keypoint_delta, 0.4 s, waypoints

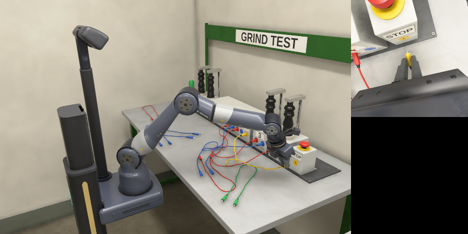R 432 668 1096, 37 91 18, 43 1 -90, 11. Base. Camera 1581, -2 37 93, 100 5 0

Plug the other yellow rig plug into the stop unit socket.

R503503501504500491495500510 B500500500
